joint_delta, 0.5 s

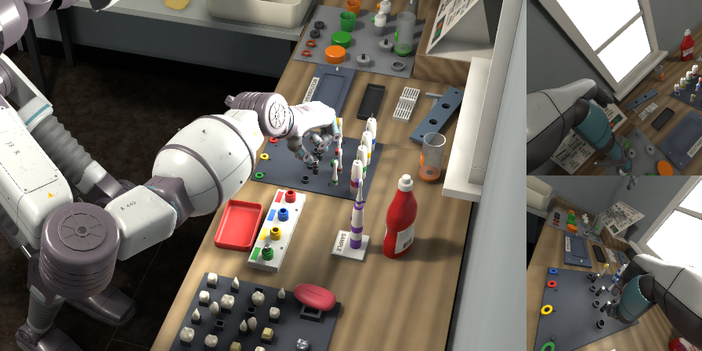R joints 109 21 -91 111 52 -43 28, 602 247 65, 6 19 -98, 31 93 21, 9, tips 21 37 153, 23 79 155, 9 54 93. L joints 20 66 56 113 77 -97 3, 513 653 318, 0 0 -100, -100 0 0, 119, tips 21 13 152, 30 -130 154, 6 -130 154. Torso joints 290. Camera 1278 -934 1269, -41 60 -68, 83 55 -2

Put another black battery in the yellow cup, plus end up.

R497498495492503505489499t500500500i499499500m500500500
